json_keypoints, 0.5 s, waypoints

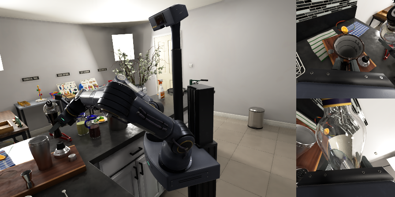R 694 -204 1190, 97 1 -24, 21 -54 81, 73. L 610 -4 1173, 77 -14 -62, -18 -98 0, 23. Base. Camera 298 778 1466, -19 -95 -25, -97 22 -8
{"right": {"points": [577.5, -205.5, 1219.0, 684.1, -178.8, 1151.8, 703.7, -229.7, 1227.7]}, "left": {"points": [517.2, 13.2, 1246.6, 606.2, -25.3, 1172.7, 614.1, 17.0, 1172.7]}, "base": [0.0, 0.0, 0.000]}

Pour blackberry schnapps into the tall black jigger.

{"right": {"points": [573.6, -194.4, 1233.4, 686.9, -188.4, 1176.1, 697.6, -211.1, 1255.8]}, "left": {"points": [517.2, 13.1, 1246.6, 608.4, -14.0, 1172.8, 612.0, 5.7, 1172.8]}, "base": [0.3, 0.0, 0.000]}
